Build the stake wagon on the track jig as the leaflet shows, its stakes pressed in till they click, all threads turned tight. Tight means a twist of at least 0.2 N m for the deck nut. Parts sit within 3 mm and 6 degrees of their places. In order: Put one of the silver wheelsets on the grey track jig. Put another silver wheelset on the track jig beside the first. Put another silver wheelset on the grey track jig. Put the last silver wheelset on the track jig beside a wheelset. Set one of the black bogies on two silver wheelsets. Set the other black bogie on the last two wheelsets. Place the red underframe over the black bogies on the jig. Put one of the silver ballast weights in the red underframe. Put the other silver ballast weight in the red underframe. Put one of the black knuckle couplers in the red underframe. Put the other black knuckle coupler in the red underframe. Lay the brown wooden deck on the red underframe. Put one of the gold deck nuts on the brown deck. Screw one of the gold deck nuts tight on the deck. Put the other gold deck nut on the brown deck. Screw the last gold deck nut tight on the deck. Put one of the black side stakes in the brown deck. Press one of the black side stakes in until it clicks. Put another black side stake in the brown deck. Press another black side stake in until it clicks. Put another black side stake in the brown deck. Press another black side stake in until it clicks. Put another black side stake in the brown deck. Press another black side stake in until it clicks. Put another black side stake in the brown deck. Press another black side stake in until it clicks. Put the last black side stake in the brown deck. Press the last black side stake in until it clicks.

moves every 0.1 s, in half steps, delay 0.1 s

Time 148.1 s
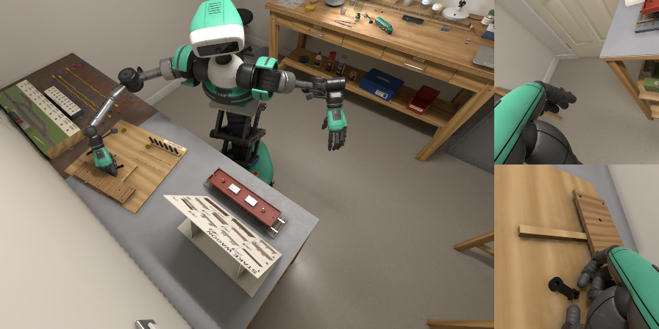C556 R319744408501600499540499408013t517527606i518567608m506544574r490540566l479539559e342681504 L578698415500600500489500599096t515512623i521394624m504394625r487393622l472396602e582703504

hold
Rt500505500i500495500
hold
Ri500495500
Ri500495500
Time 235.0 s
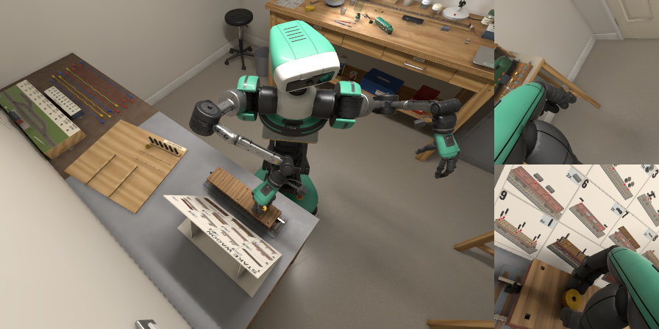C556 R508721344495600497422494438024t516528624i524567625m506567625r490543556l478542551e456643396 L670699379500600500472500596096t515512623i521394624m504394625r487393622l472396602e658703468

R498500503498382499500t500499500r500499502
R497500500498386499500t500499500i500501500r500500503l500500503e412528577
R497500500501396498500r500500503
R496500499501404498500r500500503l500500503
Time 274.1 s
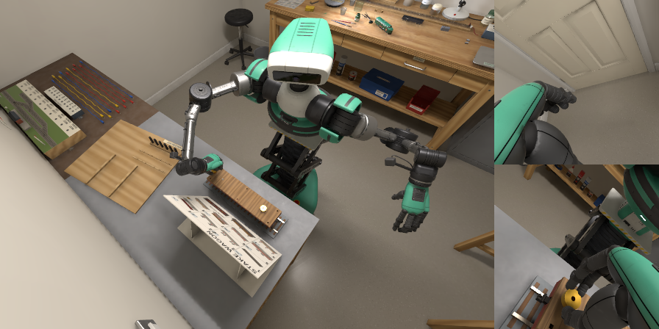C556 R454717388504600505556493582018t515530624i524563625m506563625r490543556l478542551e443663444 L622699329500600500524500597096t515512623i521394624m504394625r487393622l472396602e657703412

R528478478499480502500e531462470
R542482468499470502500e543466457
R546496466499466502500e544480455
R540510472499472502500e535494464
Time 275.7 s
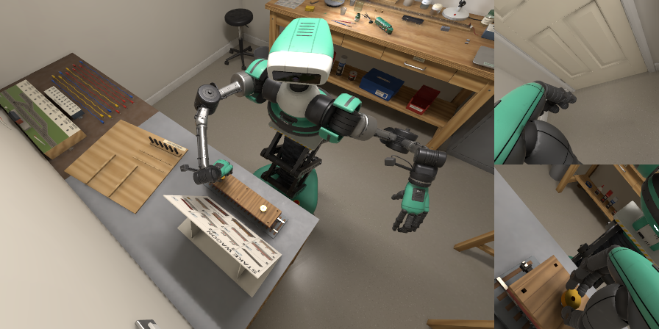C556 R463719380501600503533497594018t515530624i524563625m506563625r490543556l478542551e453658434 L621698329500600500524500597096t515512623i521394624m504394625r487393622l472396602e657703412

R500512500
R500506500
hold
hold
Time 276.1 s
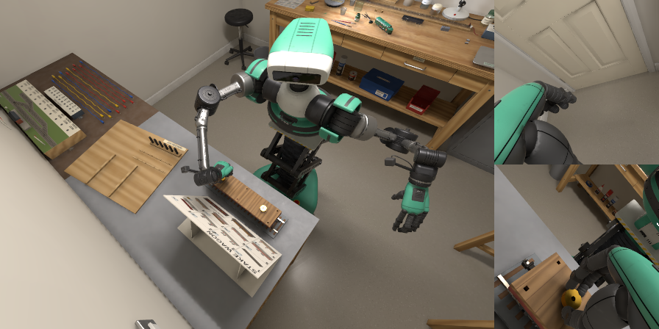C556 R463721380501600503533496594018t515530624i524563625m506563625r490543556l478542551e452659434 L621699329500600500524500597096t515512623i521394624m504394625r487393622l472396602e657703412

R499500502503520500500
R497500500506544499500
R497500500504576498500e475506529
R499500502500600500500t503513497i498495499
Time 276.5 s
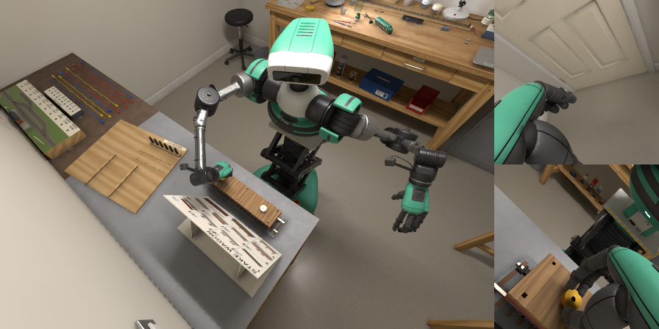C556 R463721380503600505551494586018t515530624i524563625m506563625r490543556l478542551e452660435 L622699329500600500524500597096t515512623i521394624m504394625r487393622l472396602e657703412

R498500503499614502500
R498500503500618500500e432518597
R500500503498618499500
R500500503498618499500t502511497
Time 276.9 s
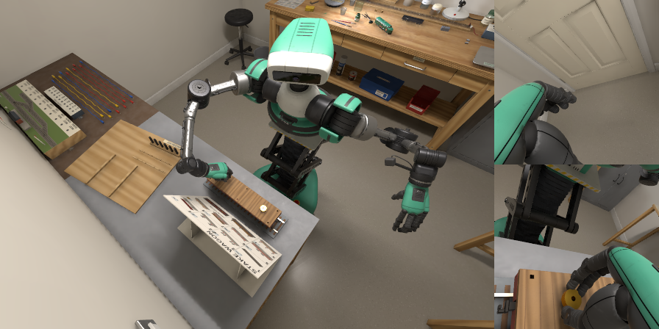C556 R463721380505600503596495527018t516530624i523564625m506563625r490543556l478542551e441661447 L622699329500600500524500597096t515512623i521394624m504394625r487393622l472396602e657703412

R500500503497618500500t501509497m500495498e461484619
R502500504497618500500i500495499
R502498504497618500500e487464606 Le500500500
R503498502497614498500t501512497i499494498m500494498
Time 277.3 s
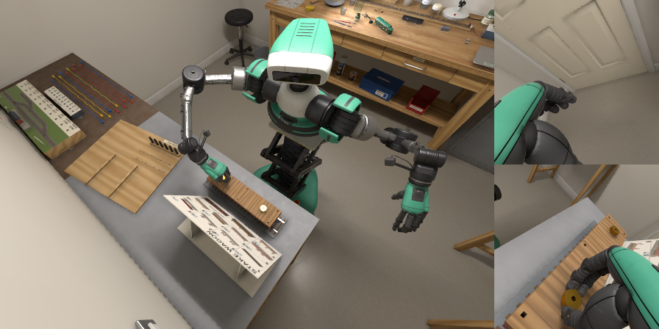C556 R463721380504600499586496449019t515529624i524563626m506563625r490543556l478542551e433660470 L622699329500600500524500597096t515512623i521394624m504394625r487393622l472396602e657703411

R504498501497598498500t502513497i499494498e514432556
R506498502497582500500m500493497
R507498500499572502500
R507498500500564500500m500494497
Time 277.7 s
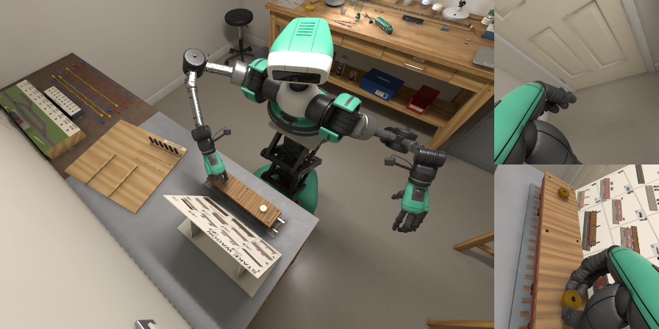C556 R463721381502600496537495407018t515529624i524563625m507563625r490543556l478542551e435648482 L621698329500600500524500597096t515512623i521394624m504394625r487393622l472396602e657703412

R506498502500556500500e549418478
R505498503500550500500e529456486
R504498501499548502500t503512497i499496499m499494498e506492495
R504498501499550502500e491516496
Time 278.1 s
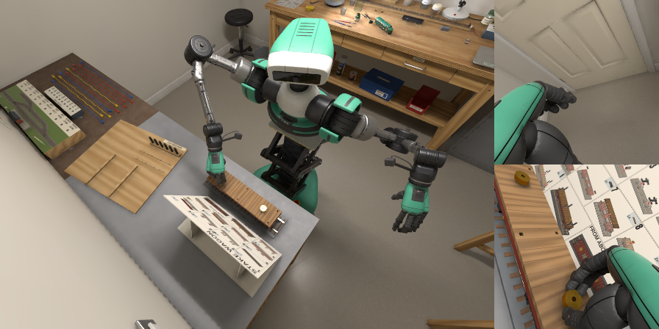C556 R463721381501600496499496400019t514529624i524563625m507563625r490543556l478542551e443632479 L621699329500600500524500597096t515512623i521394624m504394625r487393622l472396602e657703412

R504500498499572502500e475544483
R504498498499598502500e471558458
R502496497499614502500t504511497e489546422
R502498497499616502500
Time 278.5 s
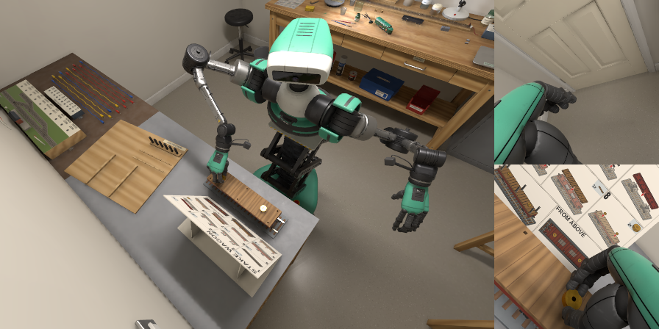C556 R463721381498600496448495415019t515530624i523563625m506563625r490543556l478542551e440639475 L621698329500600499524500597096t515512623i521394624m504394625r487393622l472396602e657703411

R503498495500616503500e543492383
R503498495502614501500t502510497m500495498
R502498497502596501500e549496410
R504498498502570501500
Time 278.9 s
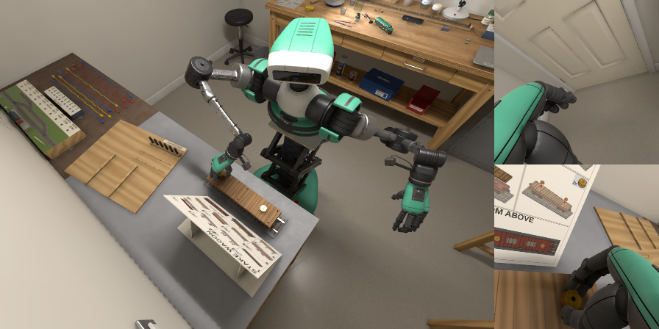C556 R463721380496600499403496476019t516530624i523563625m506563625r490543556l478542551e445641455 L622698329500600500524500597096t515512623i521394624m504394625r487393622l472396602e657703412

R503496500500538503500t502511497i499494498m500494497
R503498500502516501500t502512497m500493497
Rt502513496i499493498
Rt502514496i499492498m500492497
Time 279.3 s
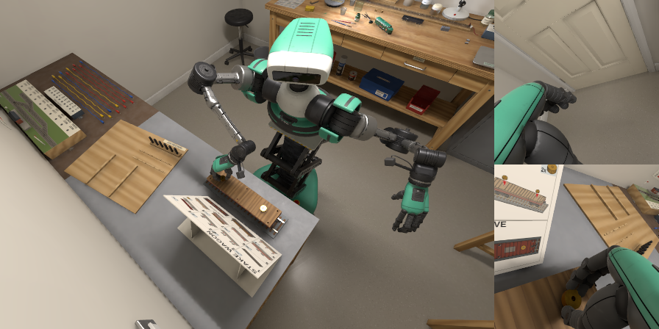C556 R463721380495600500400495500018t516530624i523563625m506563625r490543556l478542551e450641447 L621698329500600500524500597096t515512623i521394624m504394625r487393622l472396602e657703412

hold
R503498500500498500500t501508498i499496499m500496499
R503498500499496502500t500501500i500499500m500499500
R503498500499486502500t500499500i500501500m500501500
R502498501500468500500t500498500i500501500m500501500
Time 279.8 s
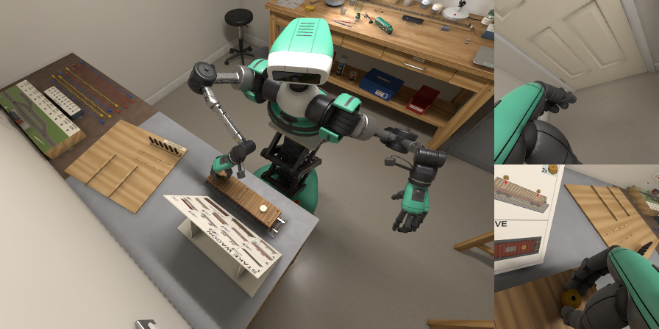C556 R463721380494600500400494499020t515529624i524565626m506564626r490543556l478542551e450641447 L621698329500600500524500597096t515512623i521394624m504394625r487393622l472396602e657703412

R502498501500440500500t500498500i500502500m500502500
R500498503500410500500t500497500i500502499m500502499e461494580
R500498503500390500500
R499498504500382500500e452514618
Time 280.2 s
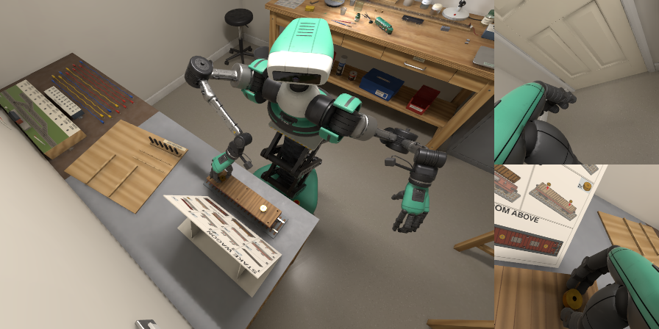C556 R464721380495600498411495454025t515527624i524567625m506567625r490543556l478542551e445640456 L622699329500600500524500597096t515512623i521394624m504394625r487393622l472396602e657703412

R499498504498384499500
R498500503498392499500
R499500502498400499500r500499502l500499501e480526577
R497500500500412500500
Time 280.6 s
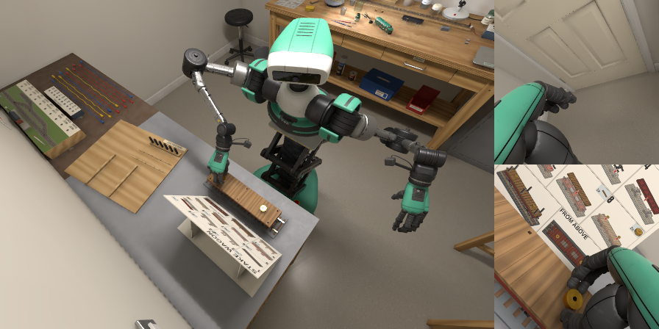C556 R464721381498600496469495405027t515526624i524567625m506568625r490543556l478542551e436645477 L621698329500600500524500597096t515512623i521394624m504394625r487393622l472396602e657703411

R497498500498422499500l500500501
R496500499498428499500r500500502l501500501e482548522
R494500498500428497500i500501500r500498503l500500501e476576510
R493502500501426498500r500498503l501497503e477592498 Le500500500
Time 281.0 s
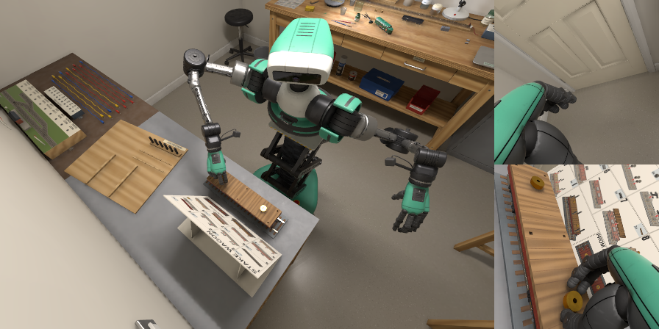C556 R464721381500600495522495403027t515526624i524567625m506568625r490542559l478541552e434650484 L622698329500600500524500597096t515512623i521394624m504394625r487393622l472396602e657703411

R496502499501422498500r500498503l501498506e481592485
R497502500501412498500t500499500r500500502e490582459
R498500499501396498500r500500502
R500500497501384498500r500500502l500500502
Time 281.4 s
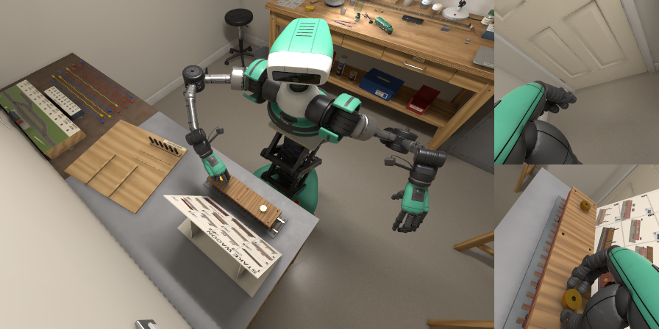C556 R463721381503600497571495430028t515526624i524568625m506568625r490540563l479539558e430667481 L621698329500600500524500597096t515512623i521394624m504394625r487393622l472396602e657703411

R500500497500380500500r500500502
R502500497501380498500e532510381
R502500497503380500500r500501501
R502500497502394501500r500501501e547486394
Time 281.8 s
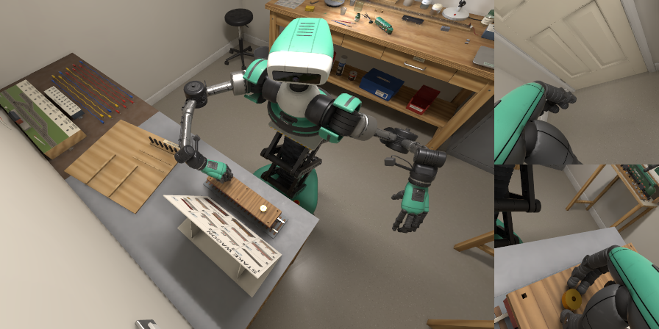C556 R463721380506600500600494504028t515525624i524568625m506568625r490540565l479539559e434673462 L621699329500600500524500597096t515512623i521394624m504394625r487393622l472396602e657703412

R501500498502418501500
R500496500502450504500
hold
hold
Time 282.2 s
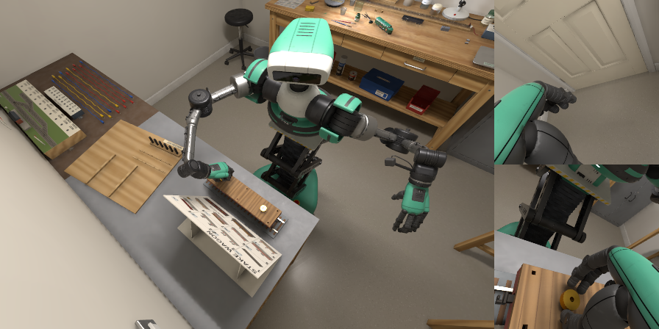C556 R464720380506600502587494549028t515525624i524568625m506568625r490540566l479539559e441672446 L622699328500600500524500597096t515512623i521394624m504394625r487393622l472396602e657703412

R497500500
R500500500500500500500
R500500500t500502500i500498500m500498500
Rt500504500i500497500m500496500
R499500502500502500500i500497500
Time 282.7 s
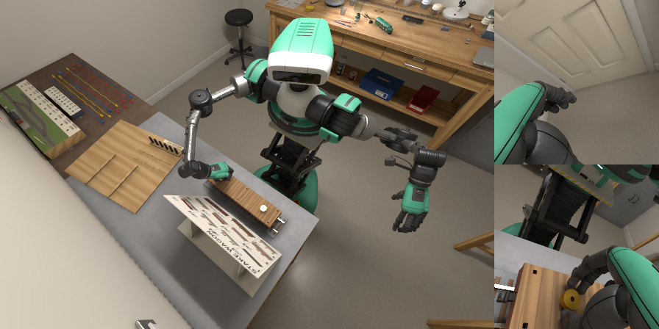C556 R463720380505600503586494551026t515526624i524567625m506567625r490540566l479539559e442671445 L621699329500600500524500597096t515512623i521394624m504394625r487393622l472396602e657703412

R499500502500506500500t500504500i500497500m500497500
R500500503500512500500t500501500i500501500m501500500
R500500503500528500500t501507498i499498499m500498499r500500499l500501499
R500500503500548500500t501514496i499495499m500495498r500500497l501500497e476498542
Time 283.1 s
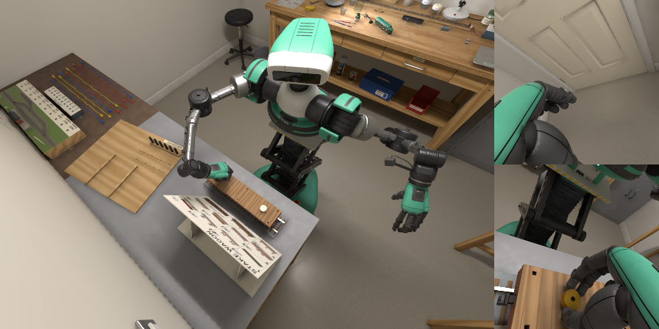C556 R463721380505600503588494548022t515528624i524565625m506564625r490540566l479539559e441672446 L621699329500600500524500597096t515512623i521394624m504394625r487393622l472396602e657703412

R499500502500578500500t502516495i499494498m500494497l501500497
R500500503500602500500t502515496i499493499m500493498r500500497l501500497e458494598
R500498503498614499500r499500497l500500498
R500498503498616499500l500500498e470484616
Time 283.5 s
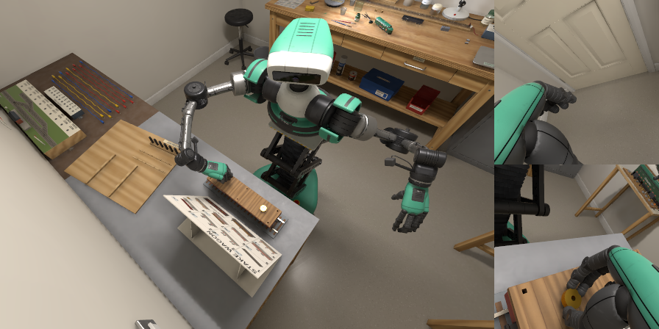C556 R463721380505600501600495502019t514530624i523564625m507563624r491540562l479539556e435671458 L621699328500600500524500597096t515512623i521394624m504394625r487393622l472396602e657703411

R502498501497618500500t503515496i499493498m499493497r500500497l500500498
R503498500497614500500l500501498
R503498500498602499500r500501497l500501498e498460572
R503498500498590499500
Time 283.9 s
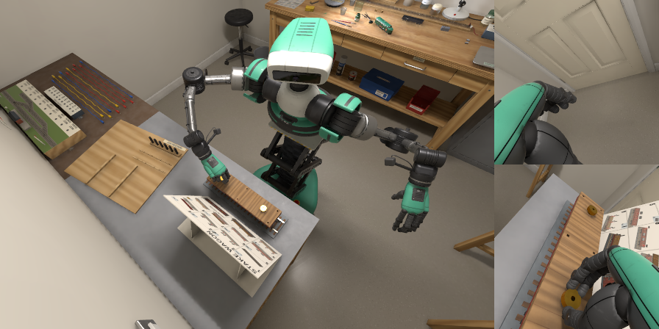C556 R463721380503600497565496424018t515530624i523564625m506563624r490540559l479540553e431668479 L621698329500600500524500597096t515512623i521394624m504394625r487393622l472396602e657703412

R503498500498582499500e506450526
R504498501497578500500m500494498r500501499l500501499
R506498499499576502500e502488501 Le500502500
R504498498499582502500e496520485 Le500502500
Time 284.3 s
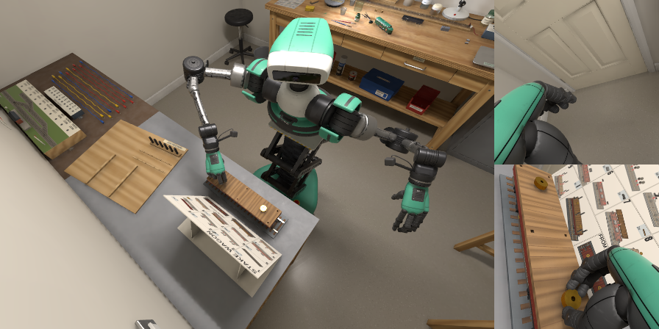C556 R463721381502600496521495402018t515530624i523564625m506563624r490541557l478541552e432659486 L621698329500600500524500597096t515512623i521394624m504394625r487393622l472396602e657703412

R502498497500594500500r499501499l500501499
R502496497499606502500
R503496495499614502500
R502496494500616503500e523484384
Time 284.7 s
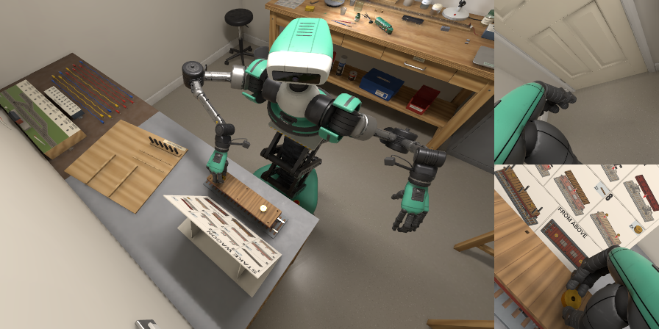C556 R463721381499600496451496413018t514530624i523563625m506563625r490542556l478542551e431660479 L621698329500600499524500597096t515512623i521394624m504394625r487393622l472396602e657703411

R501496496502616501500e536472379
R500498497502618501500
R501498498502618504500e556478385
R501498498503618502500e569456395
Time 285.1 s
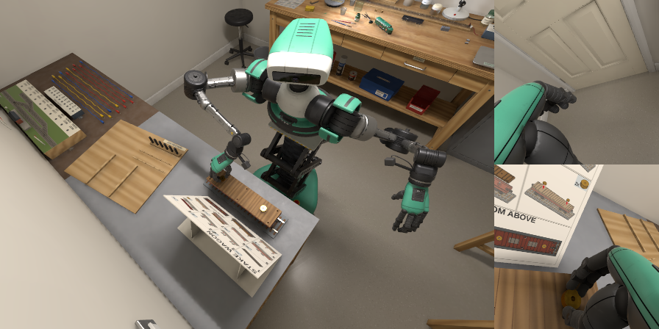C556 R463721380497600498407496465018t514530624i523564625m506563625r489542556l478542551e437657458 L621698329500600500524500597096t515512623i521394624m504394625r487393622l472396602e657703411

R501498498503616502500e584432408 Le500496503
R500496500502612501500e579446426
R500496500502592501500
R500496500503564500500
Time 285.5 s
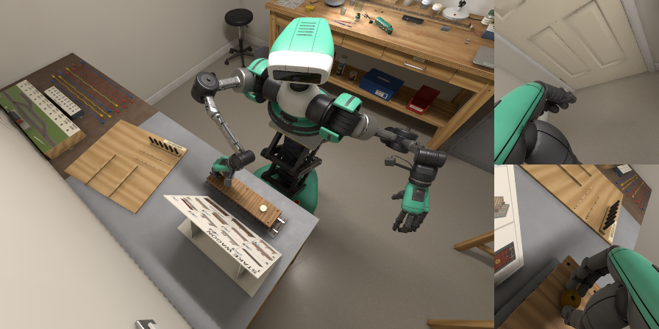C556 R463721380495600502413495549018t515530624i523564625m506563625r489542556l478542551e451648440 L622699329500600500524500597096t515512623i521394624m504394625r487393622l472396602e657702412

R500498500503532500500
R500498500500512500500
R500496500500502500500
hold
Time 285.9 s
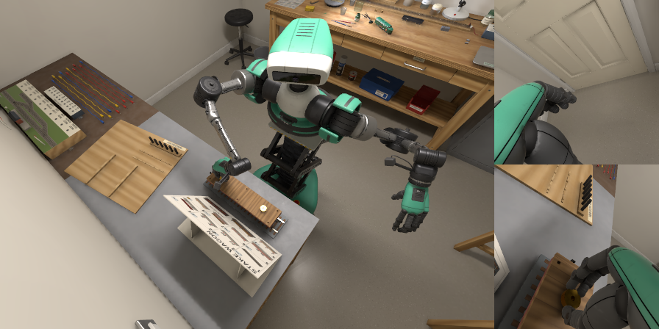C556 R463721380496600504426495567018t515530624i523564625m506563625r489542556l478542551e455649436 L621698329500600500524500597096t515512623i521394624m504394625r487393622l472396602e657703411

R500498500t501514496r500501500
R500498500500498500500t500507498i499497499m500497499
R500498500500496500500t501500500i500501500m500501500r500499500
R501498498500482500500t500499500r500499500
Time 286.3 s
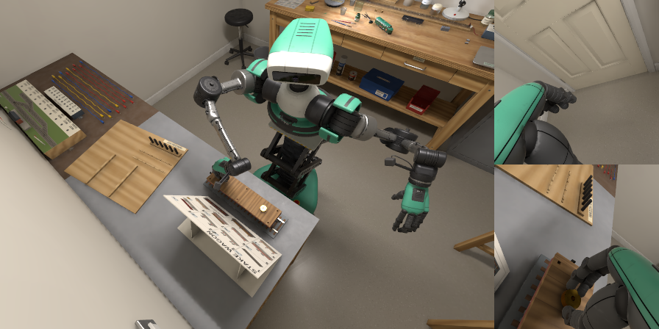C556 R463721380496600504425495566019t515530624i523564625m506563625r490543556l478542551e454649436 L621698329500600500524500597096t515512623i521394624m504394625r487393622l472396602e657703411

R501498498500464500500t500499500i500501500m500502500
R500498500500436500500t500498500i500502500m500502500e488474528
R500498503500410500500i500502500
R502498504500392500500t500498500i500501500
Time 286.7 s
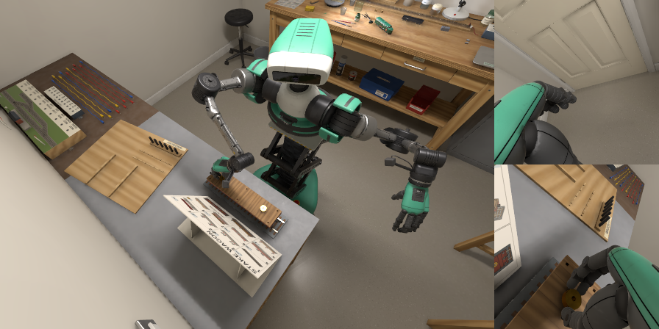C556 R463721380496600503412495547023t515528624i523566625m506566625r490542556l478542551e453647438 L621699329500600500524500597096t515512623i521394624m504394625r487393622l472396602e657703411

R502498504498384499500m500501500l500500501e457474582
R500500503498384499500t500499500r500500501
R500498503498384499500l500499501e452496603
R500500503500384500500t500499500r500499502l500500502
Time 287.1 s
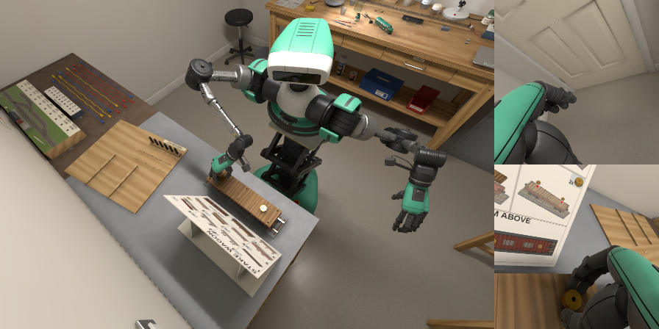C556 R463721380495600499407495463026t515527624i523568625m506568625r490542557l477542551e445642453 L621698329500600500524500597096t515512623i521394624m504394625r487393622l472396602e657703411

R499498504498384499500r500499506l501499503e456520618
R499500504498390499500i500501500r500500505
R498500503498398499500r500500503l501497504
R496502502500406497500m501500500r500500502l501498503
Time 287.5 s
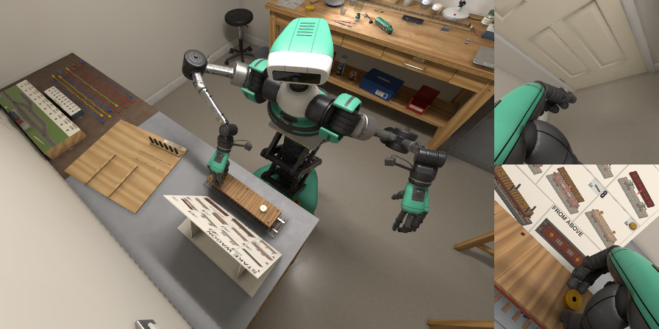C556 R464721381497600496460495408027t515526624i523568625m506568625r490541562l478541555e437645475 L621698329500600500524500597096t515512623i521394624m504394625r487393622l472396602e657703412

R496502499500416497500r500500502l501499503
R496500499500424497500r500500502
R496500499500428497500e484554513
R494500498500426497500r500499501l500500501e479580505 Le500502500
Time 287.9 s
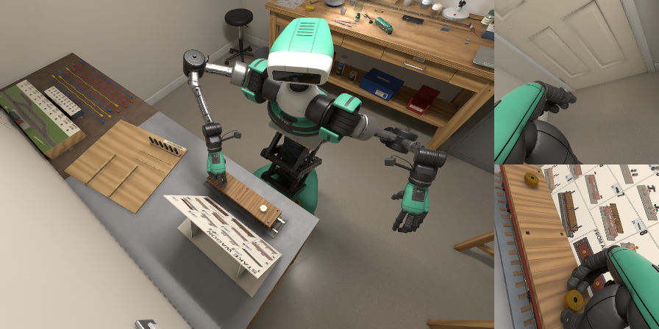C556 R464721381500600496517496402027t515526624i523568625m507568625r490541564l479539558e434650484 L621699329500600500524500597096t515512623i521394624m504394625r487393622l472396602e657703412

R493502500501422498500r500499501l500500501e481592489
R496502499501416498500
R496500499501404498500r500500501
R500500497500390497500
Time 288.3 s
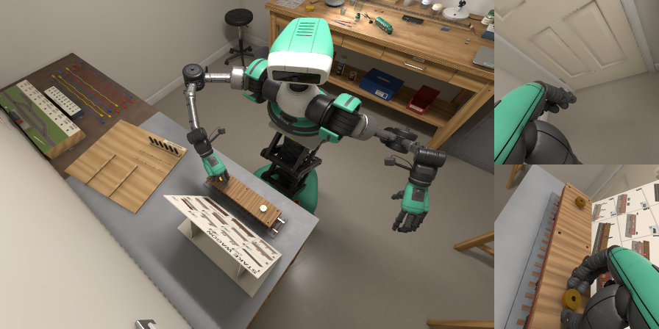C556 R463721381503600497566496425027t515526624i523568625m507568625r490540565l479539559e431665482 L621698329500600500524500597096t515512623i521394624m504394625r487393622l472396602e657703412

R500500497500384497500
R501502498501382498500
R501502498502382501500e538506380
R502500497502388501500e547488384
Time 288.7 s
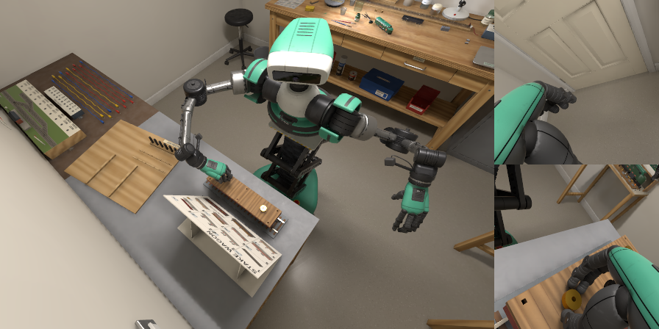C556 R463721381506600500600494494027t515526624i523569625m507568625r490540566l479539559e433672464 L621698329500600500524500597096t515512623i521394624m504394625r487393622l472396602e657703412

R502498497502410501500
R501498498502436501500
R499500502502466501500
hold
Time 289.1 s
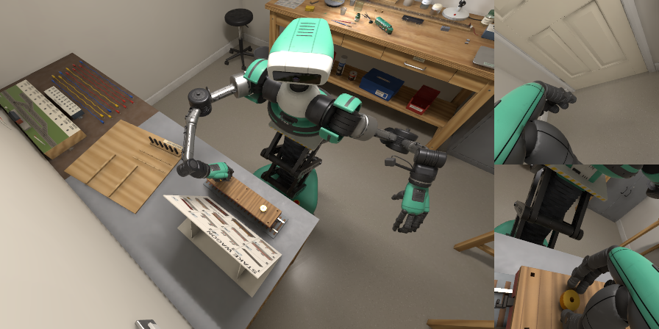C556 R463721380506600502587494549028t515526624i523569625m507568625r490540566l479539559e441671447 L622699328500600500524500597096t515512623i521394624m504394625r487393622l472396602e657703411

hold
hold
Rm500499500
Rt500504500i500495500m500495500
R500500500500502500500
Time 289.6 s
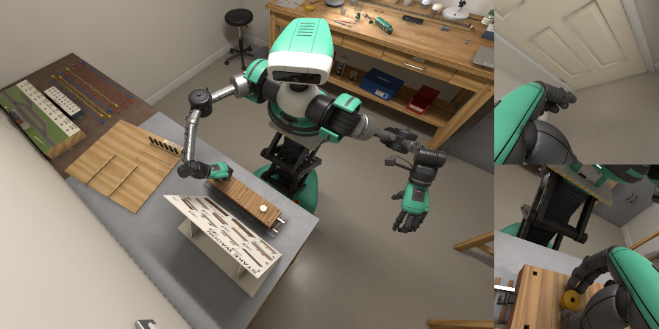C556 R463721380505600503586494550027t515526624i523568625m507567625r490540566l479539559e442671445 L621699329500600500524500597096t515512623i521394624m504394625r487393622l472396602e657703412

R500500500500504500500t500504500i500495500
R499500502500510500500t500503499i500500499m500499499
R499500502500526500500t501510498i499498499m499496498r500500497l500501498e487494522
R499500502500546500500t502516495i499495498m499493497l501500497
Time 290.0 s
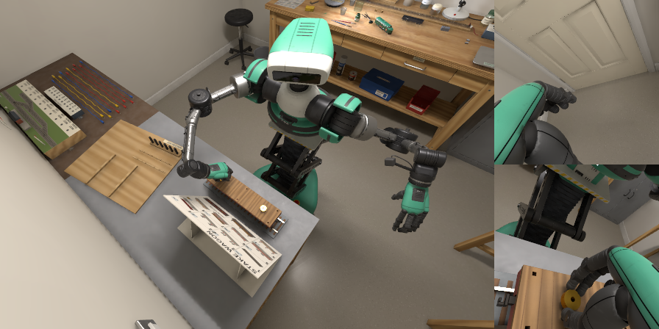C556 R463721380505600503589494546021t515528624i524564625m507564625r490540566l479539559e441671446 L621699329500600500524500597096t515512623i521394624m504394625r487393622l472396602e657703412

R502500501499574502500i499494498r500500497l501500497
R500500503499598502500t502515495i499492498m500492497r500500497l501501498e458498595
R500498503498614499500t502515496r500500497l501500498
R502498501498618499500r500500497l500500498e469484617
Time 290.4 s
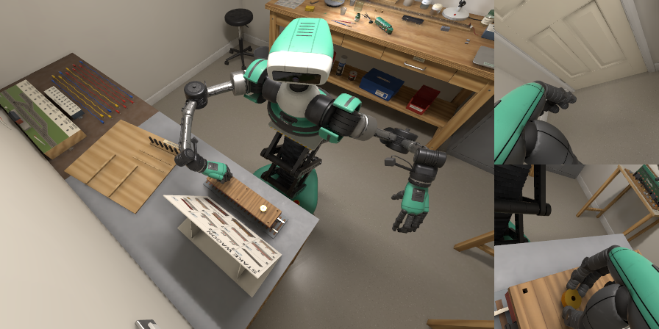C556 R463721380505600500600495494018t515530624i523563625m506563625r490540562l479540556e435671458 L621699329500600500524500597096t515512623i521394624m504394625r487393622l472396602e657703411

R502498501498618499500r500500497l500500498
R502498501497614500500e491468594
R503498500497602500500r500501498l500501498e499456570
R503498500497590500500
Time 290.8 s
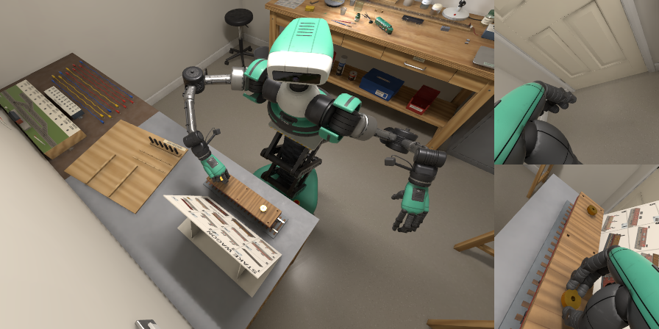C556 R463721380503600497565496424018t514530624i523563625m506562625r490540559l479540553e431667479 L621699329500600500524500597096t515512623i521394624m504394625r487393622l472396602e657703411

R503498500498582499500e510450527
R504498501498578499500r500501499l500501499
R504498501500576500500e504482498
R503498500500580503500e495516487
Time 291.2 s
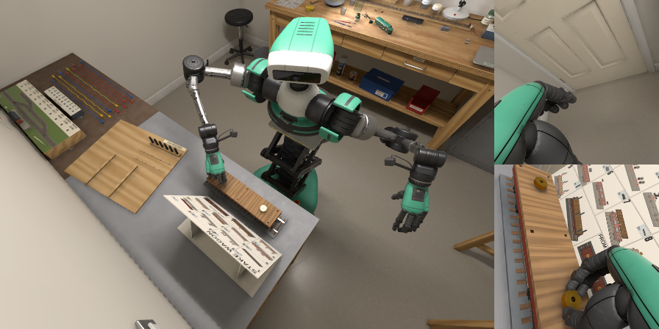C556 R463721380502600495515495401018t514530624i523563625m506563625r490541557l478541551e432657485 L621698329500600500524500597096t515512623i521394624m504394625r487393622l472396602e657702412

R501498498500592503500t504516495i499494498r499501499
R501498496499604502500
R501496496499612502500
R501496496500616503500
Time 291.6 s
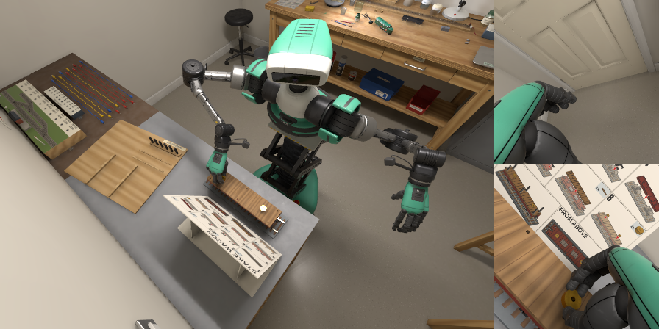C556 R463721380499600496452496412018t514530624i523563625m506563625r490542556l478542551e432659480 L621698329500600500524500597096t515512623i521394624m504394625r487393622l472396602e657703411

R501496496500618503500e537480374
R501498496502618504500e550478374
R500498497502618504500e557480384
R501498498503618502500e566468395 Le501492506
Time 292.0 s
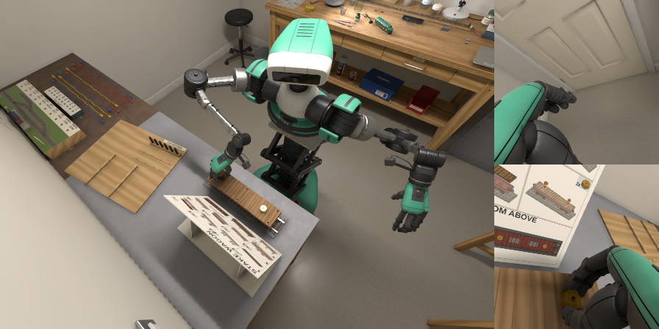C556 R463721380496600498404496473018t514530624i523563625m506563625r489542556l478542551e438655458 L621698329500600499524500597096t515512623i521394624m504394625r487393622l472396602e657703411

R500498500503618502500e578452410
R498498499503614502500e582444425
R500496497503594502500e563470444
R498496499502566501500
